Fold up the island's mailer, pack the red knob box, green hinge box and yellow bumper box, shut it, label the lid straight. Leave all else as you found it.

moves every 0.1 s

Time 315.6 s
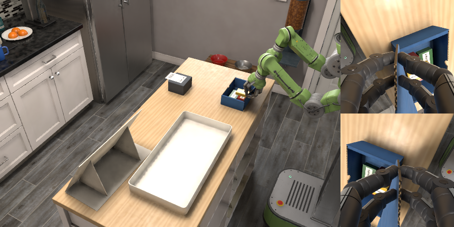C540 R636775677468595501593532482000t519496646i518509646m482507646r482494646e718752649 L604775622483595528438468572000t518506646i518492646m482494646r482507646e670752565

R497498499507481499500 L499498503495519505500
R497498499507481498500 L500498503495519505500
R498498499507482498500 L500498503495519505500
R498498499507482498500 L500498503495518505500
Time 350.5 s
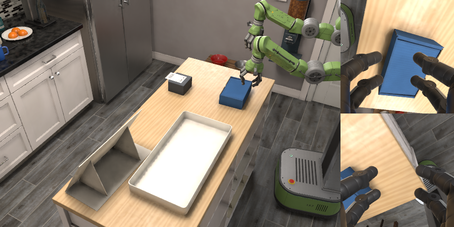C540 R627765734492600495585510551050t518467646i518533646m482533647r482467647e703724716 L605765637489598513402487514040t519528646i518472646m482472646r482528647e681736615

B498437538
B499440536
B499444533
B499449530
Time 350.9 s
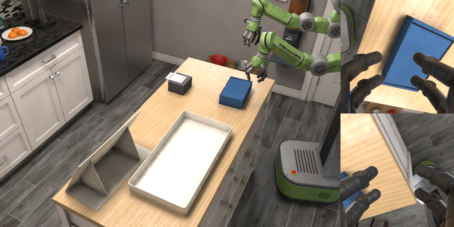C540 R625764746492599494579510560050t518467646i518533646m482533647r482467647e703724735 L614765647487598512401487504040t519528646i518472646m482472646r482528647e692736633

B498455527
B499462523
B499469519
B499476515
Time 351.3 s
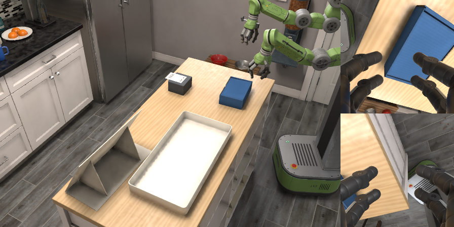C540 R623765753493599493575510565050t518467646i518533646m482533647r482467647e702724748 L619765654487599511401487497040t519528646i518472646m482472646r482528647e697736645

B499484510
B500492505
B500496504
B500493509
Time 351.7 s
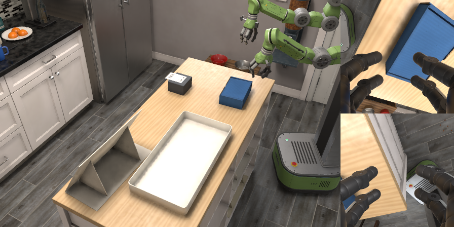C540 R623765754493599493574510567050t518467646i518533646m482533647r482467647e701724751 L620765655486599510401487495040t519528646i518472646m482472646r482528647e699736648

B500485519
B501478529
B502471539
B503464547
